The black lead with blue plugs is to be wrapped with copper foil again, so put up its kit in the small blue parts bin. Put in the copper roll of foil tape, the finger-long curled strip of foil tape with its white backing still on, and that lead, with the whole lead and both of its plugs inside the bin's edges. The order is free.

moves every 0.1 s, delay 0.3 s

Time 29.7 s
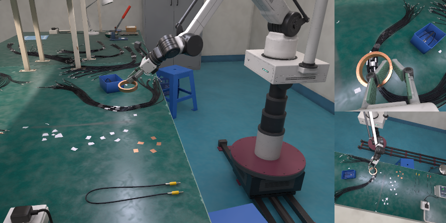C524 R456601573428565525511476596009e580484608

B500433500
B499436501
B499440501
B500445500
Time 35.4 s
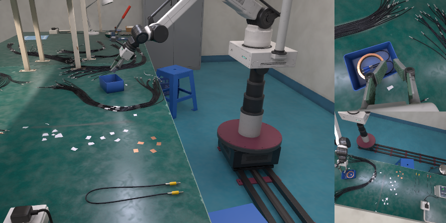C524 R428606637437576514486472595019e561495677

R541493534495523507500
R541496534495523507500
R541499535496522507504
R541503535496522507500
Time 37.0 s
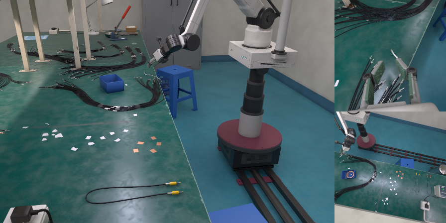C524 R476614677448564556573500568029e570482677

R493505509
R486510518500500500497
R478515528
R475517531
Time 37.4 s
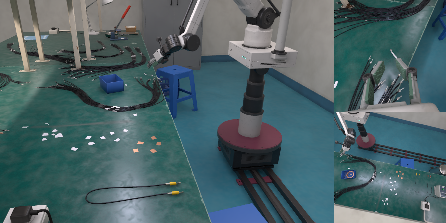C524 R476615677448564557574500567029e570483677

R478520528
R483521521
R490522513
R494521507
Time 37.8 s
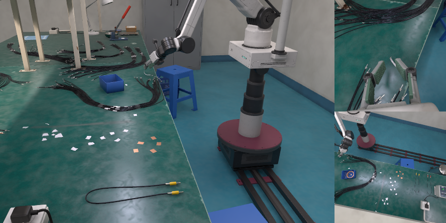C524 R468621687448564557574500567026e563488682

R497515503
hold
hold
hold
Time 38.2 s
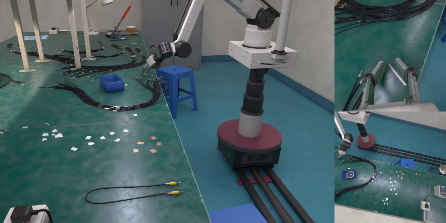C524 R465628691448564557574500567026e559494683

R500500500500500500474
hold
hold
hold
hold
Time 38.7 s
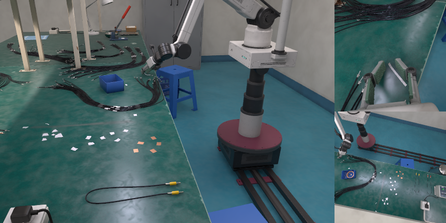C524 R465628691448564557574500567022e559494683

hold
hold
hold
R499487498
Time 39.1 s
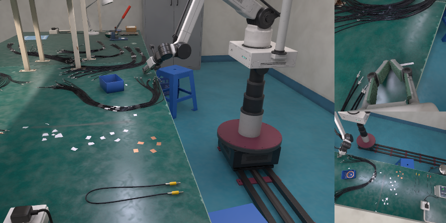C524 R465628691448564557574500567002e559494683

R497474495500499500500
R491464485500496500500
R484463474500493500500
R476463463500490500500
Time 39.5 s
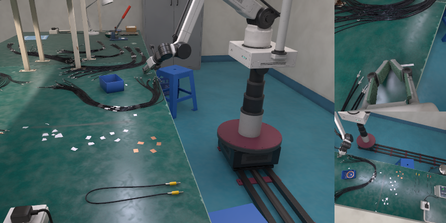C524 R465626691448564557574500567002e560491683

R472464457500489500500
R470468453500488501500
R468475450500488501500
R466483446500487501500
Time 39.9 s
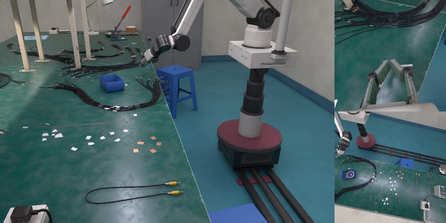C524 R459613681444565552568500573002e566484682

R465491445500488501500
R465497444500488501500
R465501444500488501500
R464503444500487500500
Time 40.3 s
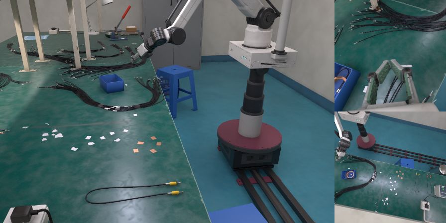C524 R447604663437564544557499582002e567486678

R464503444499487500500
R466503446499488500500
R468503449499489501500
R473503457500491501500
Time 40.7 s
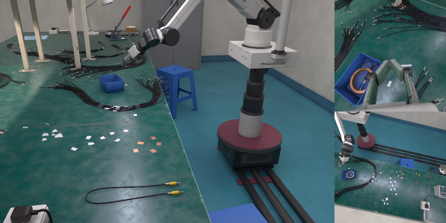C524 R434604644432564535545499589002e563495672

R479503467500493501500
R488502481500495501500
R494501491
hold
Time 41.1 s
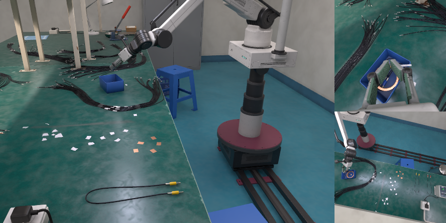C524 R424605627428564526534499594002e561506667

hold
hold
hold
R500511500
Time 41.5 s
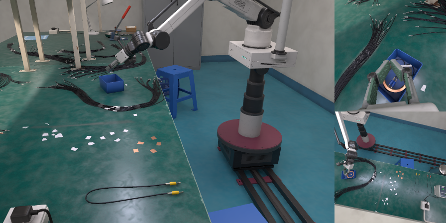C524 R421605623427564524531500595002e560507667

R501522500
R500530499
R500530499
R500527499
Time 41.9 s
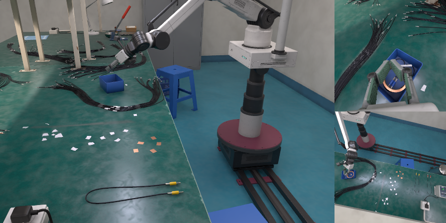C524 R421606623427564524531500595002e560508667

R501524500
R501515500
R500508500
R500502500
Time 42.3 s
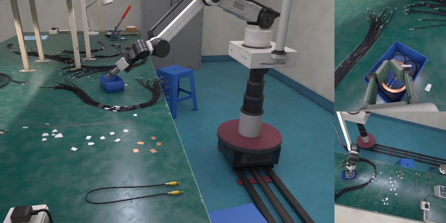C524 R421617623427564524531500595002e558516665

hold
hold
R500500500500500500512
hold
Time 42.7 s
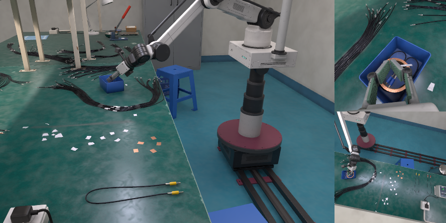C524 R422620623427564524531500595002e557517665

hold
hold
R500492500
R500480500
R504467500500500500509
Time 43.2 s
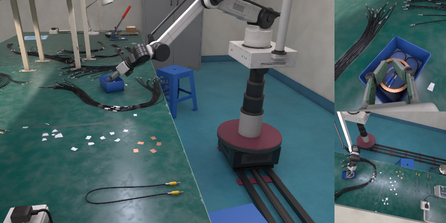C524 R422620623427564524531500595014e557517665

R511459498
R522457496500500500529
R533458494
R539462494500500500530
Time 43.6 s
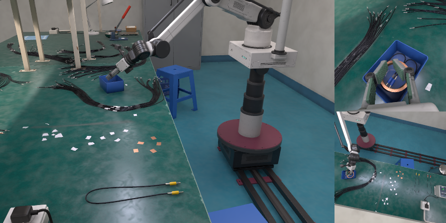C524 R422613623427564524531500595019e560510666

R541464493
R536469494500500500517
R529475495
R520484497
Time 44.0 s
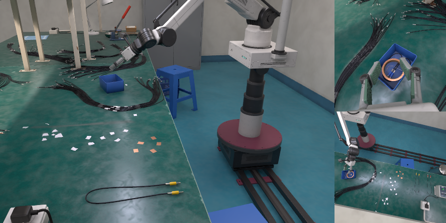C524 R434598621427564523531500595059e568494667

R510492499
hold
hold
hold
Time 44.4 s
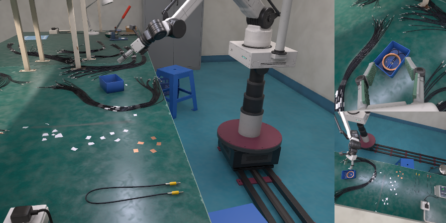C524 R443590619427564523530500595070e574485667

hold
hold
R500500499
hold
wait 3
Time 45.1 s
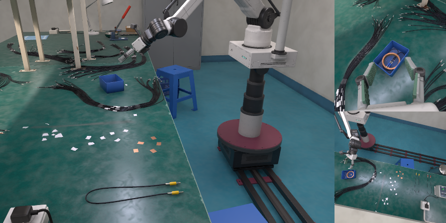C524 R444590619427564524531500595070e574486667

hold
hold
hold
hold
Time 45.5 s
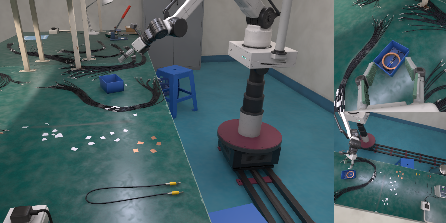C524 R444590619427564524531500595070e574486667

hold
hold
hold
hold
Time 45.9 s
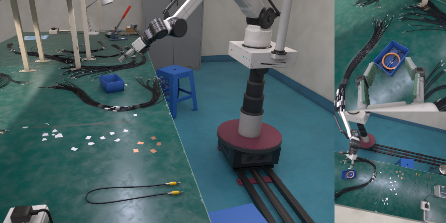C524 R444590619427564524531500595070e574486667

done
